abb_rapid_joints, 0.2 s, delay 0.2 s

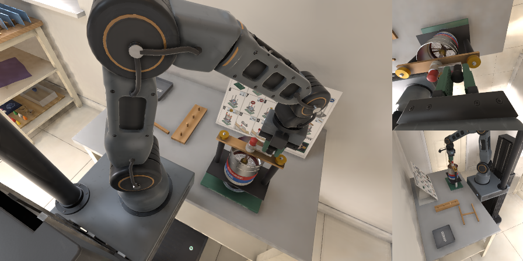R joints 52 3 119 -1 58 -50, 281 -284 289, -1 -1 -100, -2 -100 1, 23. Torso joints 509. Base. Camera -100 -217 741, 57 25 -78, 45 -89 5
MoveAbsJ [51.7,3.4,118.5,-0.7,58.1,-50.0], vmax, fine, tool0;
g_MoveTo 23.0;
Set_torso [509.5];
Set_base [0.0,0.0,0.0];

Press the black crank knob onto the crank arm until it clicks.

MoveAbsJ [51.9,3.9,118.0,0.0,58.5,-52.5], vmax, fine, tool0;
g_MoveTo 0.0;
Set_base [0.1,0.0,0.0];
